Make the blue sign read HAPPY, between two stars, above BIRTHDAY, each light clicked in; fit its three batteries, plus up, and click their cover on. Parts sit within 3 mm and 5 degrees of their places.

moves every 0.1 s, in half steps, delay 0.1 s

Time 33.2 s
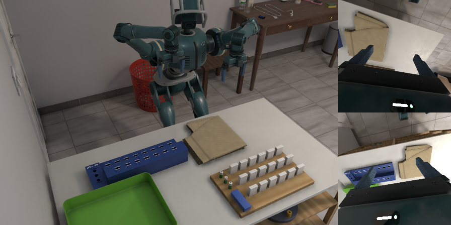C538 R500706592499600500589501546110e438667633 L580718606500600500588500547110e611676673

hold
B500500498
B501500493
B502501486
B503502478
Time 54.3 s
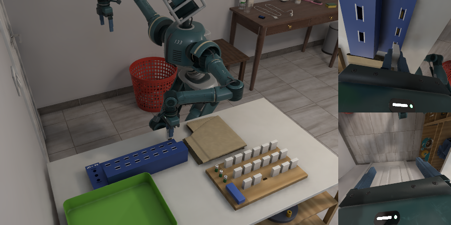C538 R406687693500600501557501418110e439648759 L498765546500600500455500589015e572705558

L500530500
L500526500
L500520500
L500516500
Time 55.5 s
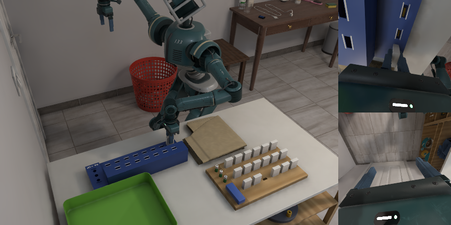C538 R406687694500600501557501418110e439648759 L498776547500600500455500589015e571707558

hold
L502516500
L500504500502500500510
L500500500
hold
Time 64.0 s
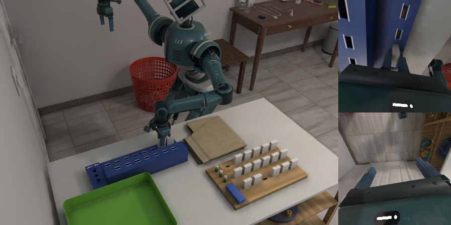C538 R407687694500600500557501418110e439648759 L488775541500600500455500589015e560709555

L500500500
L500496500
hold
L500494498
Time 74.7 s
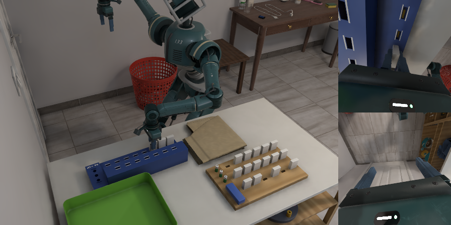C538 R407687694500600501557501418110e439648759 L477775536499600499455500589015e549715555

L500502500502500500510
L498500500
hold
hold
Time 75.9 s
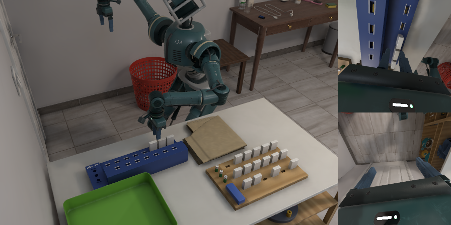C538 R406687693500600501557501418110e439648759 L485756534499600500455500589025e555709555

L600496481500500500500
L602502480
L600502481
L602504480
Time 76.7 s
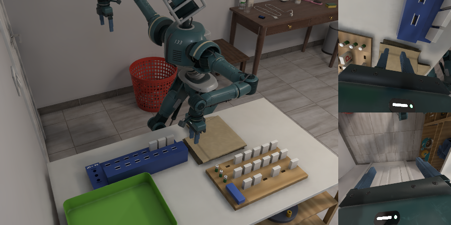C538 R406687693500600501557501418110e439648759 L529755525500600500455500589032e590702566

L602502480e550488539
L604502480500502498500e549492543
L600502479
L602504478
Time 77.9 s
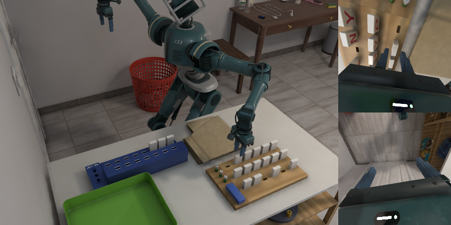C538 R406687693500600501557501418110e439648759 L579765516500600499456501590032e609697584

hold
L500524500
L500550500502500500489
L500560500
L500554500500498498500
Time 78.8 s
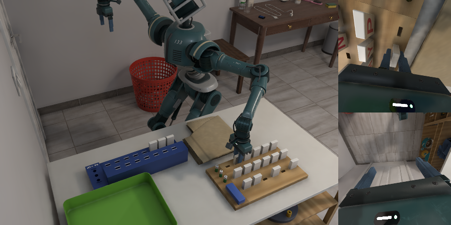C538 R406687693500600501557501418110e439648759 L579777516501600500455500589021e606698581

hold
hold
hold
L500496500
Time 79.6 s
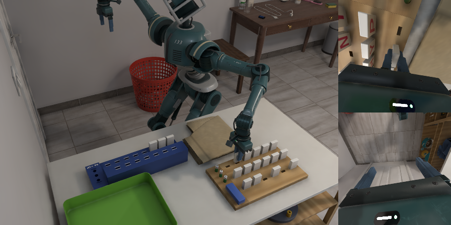C538 R406687693500600501557501418110e439648759 L579772516501600500455500589015e607697582

L425448510e487510484
L405472513
L399484514
L399488514
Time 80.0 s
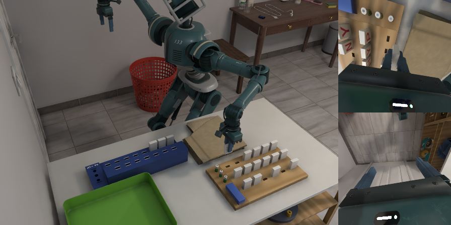C538 R406687693500600501557501418110e439648759 L563761518501600500455501589015e605698579

L399488514500500502500
L397486514
L397486514
L399486514
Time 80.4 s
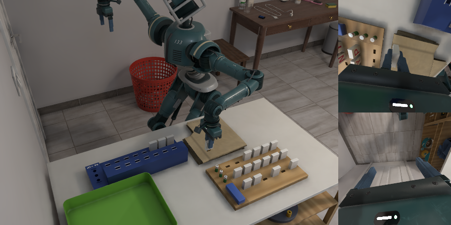C538 R406687693500600501557501418110e439648759 L541758521500600500455500589015e596700571

L399486514
L397486514
L397486514
L401486513
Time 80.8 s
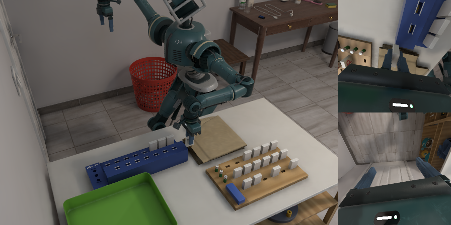C538 R406687693500600501557501418110e439648759 L518755524500600500455500589015e582704562

L399488516500500502500
L397486514e411502475
L397486514e410498481
L399488514e409498488
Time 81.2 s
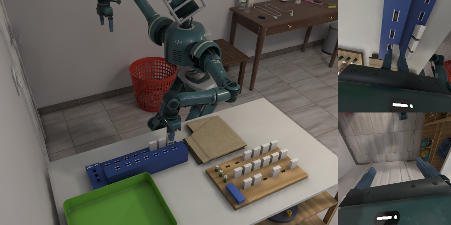C538 R406687693500600501557501418110e439648759 L496752527500600500455500589015e564706556

L401496513
L403508513
L423540512
L449570508
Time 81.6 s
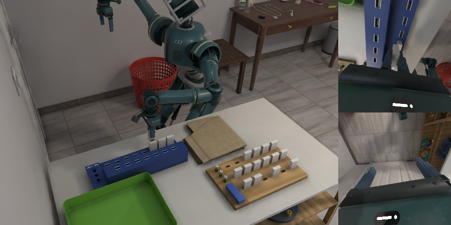C538 R406687693500600501557501418110e439648759 L476751529500600500455500589015e544706554

L476574502
L492560499
L500532500
hold
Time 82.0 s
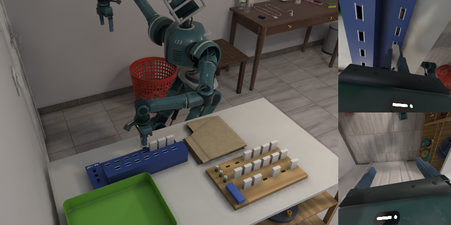C538 R406687693500600501557501418110e439648759 L467766531500600500455500589015e537711556

hold
L500500500
hold
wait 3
L500510500
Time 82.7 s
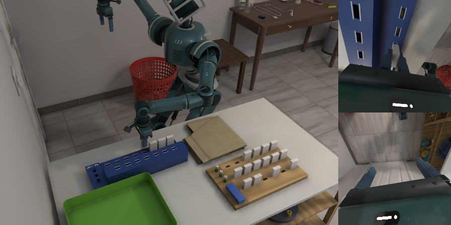C538 R406687693500600501557501418110e439648759 L467767531500600500455500589015e537712556

L500520500500500498500
L500522500
L498520500
L500518500
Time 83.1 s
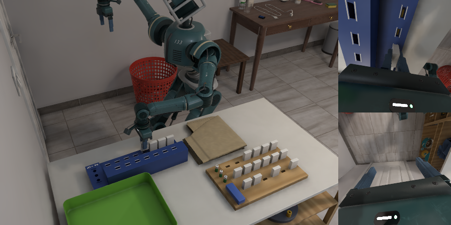C538 R406687693500600501557501418110e439648759 L467771531501600500455500589015e537713556

L500516500
L500518500
L500524500
L500532500
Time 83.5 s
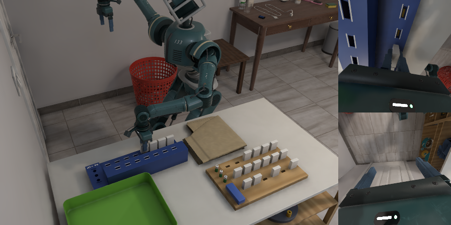C538 R406687693500600501557501418110e439648759 L466774531500600499455501589015e537714556

L500536500
L502536500
hold
hold
L500516500
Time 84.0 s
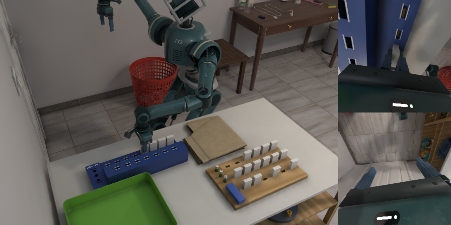C538 R407687694500600500557501418110e439648759 L466775530500600500455501589015e536715556

L500502500500500500510
L500500500
hold
hold
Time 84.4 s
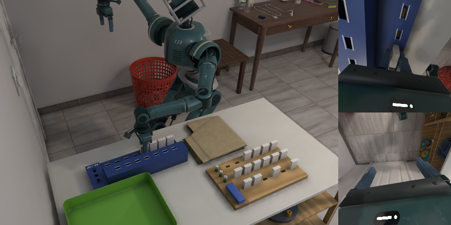C538 R406687693500600501557501417110e439648759 L466775530501600500455501589025e536715556

L500494500
L500476500
L504450501
L523430503
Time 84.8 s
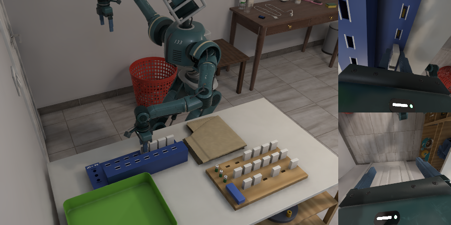C538 R406687693500600501557501418110e439648759 L466773530500600500455500589025e537714556

L545426501500500500507
L573452503
L596482505
L606498504
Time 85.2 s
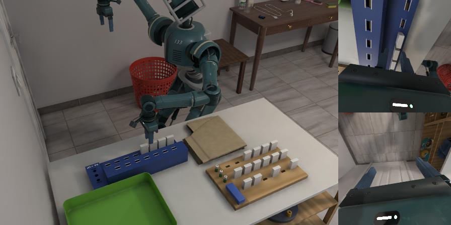C538 R406687693500600501557501418110e439648759 L476759531500600499455501589032e547709555

L606502504
L604502506
L606504506
L606502506
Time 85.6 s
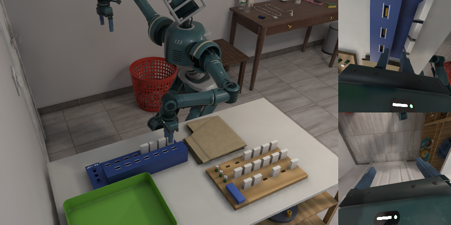C538 R406687693500600501557501418110e439648759 L499759532500600499455501589032e570707557

L606502506
L606502506
L606502506
L604502506e575480555
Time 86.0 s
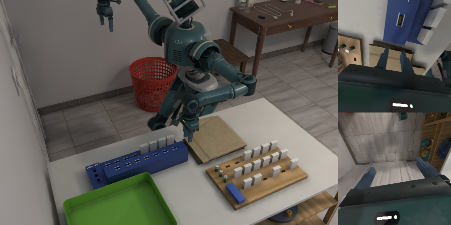C538 R406687693500600501557501418110e439648759 L520760534500600500455500589032e590702566

L606502506
L606502506
L606502506
L608502504
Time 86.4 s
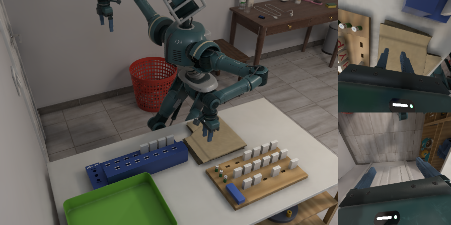C538 R406687693500600501557501418110e439648759 L546760535500600500455500589032e605697580

L606502504e544490564
L606502506
L606502506
L606502506
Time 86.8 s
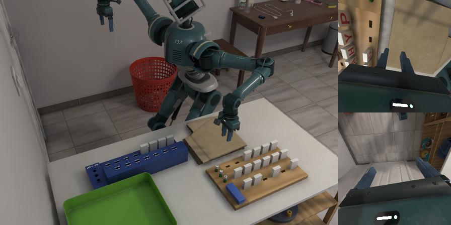C538 R406687693500600501557501418110e439648759 L569760537500600500455500589032e616693594

L606502506e522496551
L606502506e520502550
L606502506e514502540
L606502504e511500535
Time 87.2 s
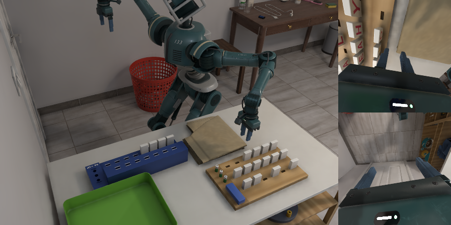C538 R406687693500600501556501417110e439648759 L593761538500600500455500589032e621692606

L606502506e508500527
L604502506e507508521
L600504507
L573514503
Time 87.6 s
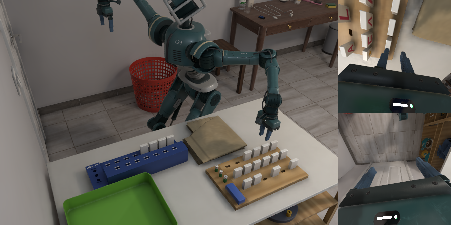C538 R406687693500600501557501418110e439648759 L616761539500600500455500589032e623693613

L545524501
L518518499
hold
hold
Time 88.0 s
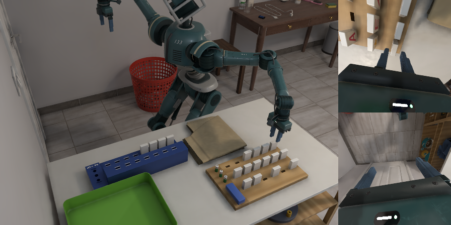C538 R406687693500600501557501418110e439648759 L627765540500600500455500589032e623695613

hold
L500524500
L500550500500502500489
L502558498
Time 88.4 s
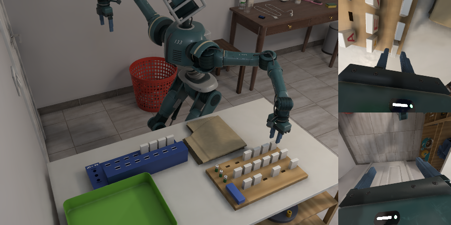C538 R406687693500600501557501418110e439648759 L627769540500600500455500589032e623695613

L502552498
L500532500e500518500
hold
hold
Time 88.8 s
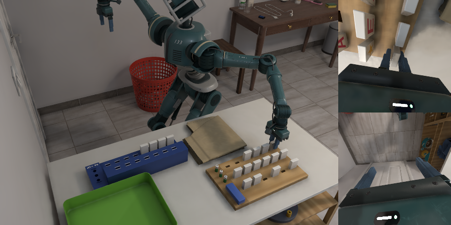C538 R406687693500600501557501418110e439648759 L627778540500600500456500590021e623700611

L500500500500502500479
hold
L500500500
hold
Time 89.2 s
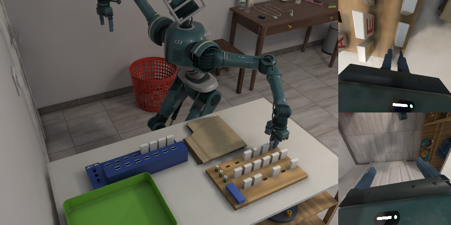C538 R406687693500600501557501418110e439648759 L627778540500600500457500590015e623700611

L500496500
L500474500
L500448500
L498420500
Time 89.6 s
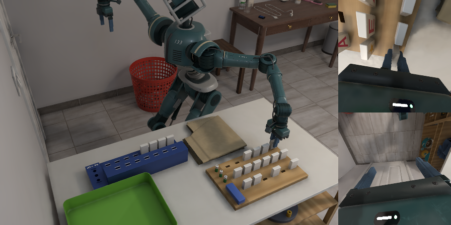C538 R406687693500600501557501418110e439648759 L627774540500600500457500590015e623699611

L490402500e500466512
L463408498
L435426496500498500500
L410456494
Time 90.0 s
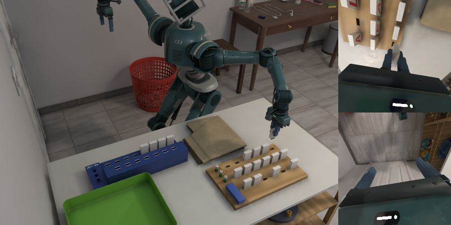C538 R406687693500600501557501418110e439648759 L622754539500600500456500590015e623692614

L396484492
L389498491e491500469
L389500491e491506465
L391498490
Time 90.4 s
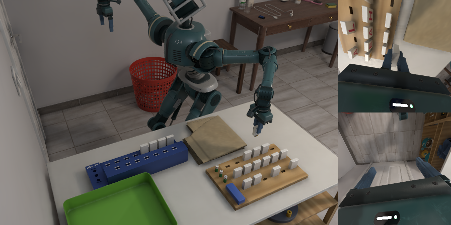C538 R406687693500600501557501418110e439648759 L599751538501600500456501590015e621688610

L393498490
L391498490
L389498491e472512439
L389498491e468518436
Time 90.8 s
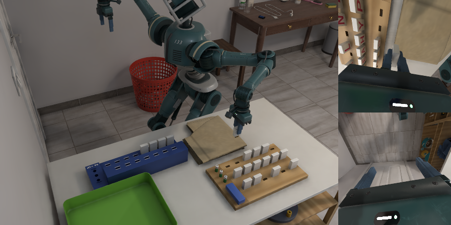C538 R406687693500600501557501418110e439648759 L575750535501600500456501590015e617688599

L392498492e461518433
L390500493
L391498490
L389498491
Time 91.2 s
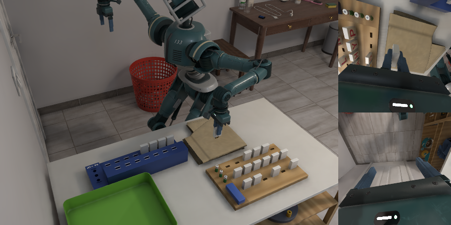C538 R406687693500600501557501418110e439648759 L554750534501600500456500590015e609692584

L389498491
L393500490
L391498490500498502500
L389498491
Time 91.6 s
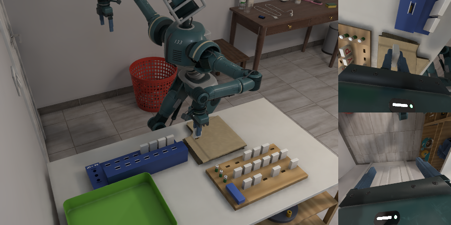C538 R406687693500600501557501418110e439648759 L527749531501600500456500590015e594699569

L392498492500500500500
L392498492
L391498490e398522467
L391498490
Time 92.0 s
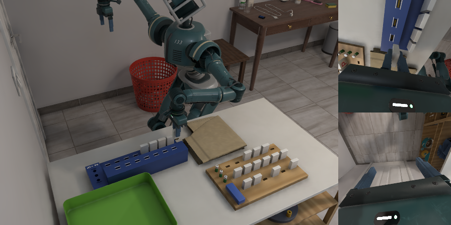C538 R406687693500600501557501418110e439648759 L506749530500600500455500589015e573707559

L389498491
L390500493
L390500493
L394504492
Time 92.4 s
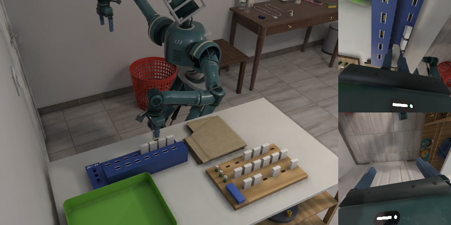C538 R406687693500600501557501418110e439648759 L479749527501600501455500589015e549710555

L398516491
L418548492500498502500
L443576495
L469580495
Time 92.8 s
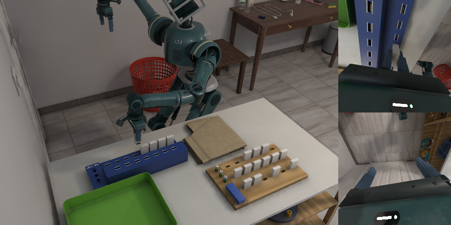C538 R406687693500600501557501418110e439648759 L459755526501600501454499589015e526710558

L491566497
L502536498
hold
L500500500
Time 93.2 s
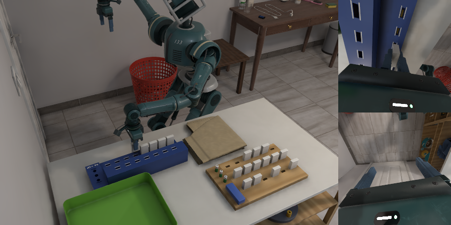C538 R406687693500600501557501418110e439648759 L456767525500600501455500589015e522715560

hold
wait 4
L500512498498502498500
L500522498
L500522500
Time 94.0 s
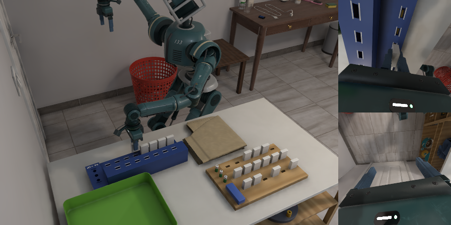C538 R406687693500600501557501418110e439648759 L456768525500600500455500589015e522716560

L502518500
L500516500
L500518498
L500520500
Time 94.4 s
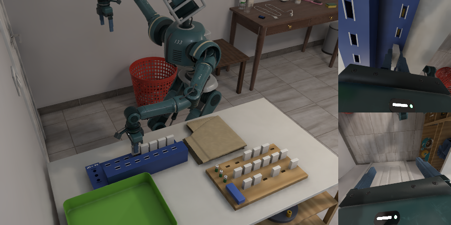C538 R406687693500600501557501418110e439648759 L456772525501600499455501589015e522718560

L502524500
L502532500
L502538500
L502534500
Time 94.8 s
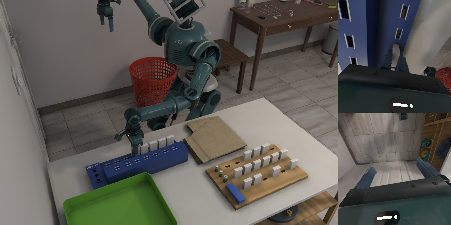C538 R407687693500600501557501418110e439648759 L456775525500600499455501589015e522719561

hold
hold
L502516500
L500504500500500500510
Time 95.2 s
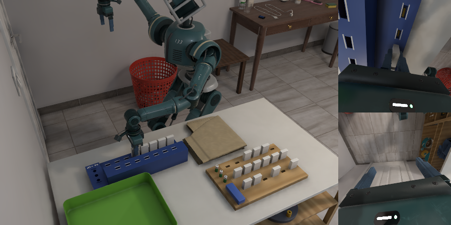C538 R407687694500600501557501418110e439648759 L456775525500600499455501590015e521719561

L500500500
hold
hold
L500494500
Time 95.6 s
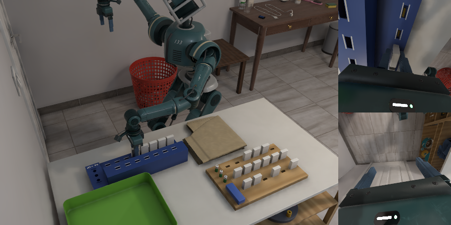C538 R406687693500600501557501418110e439648759 L456775525500600499455501589025e522719561

L500476500
L500450500
L504422499
L512404498
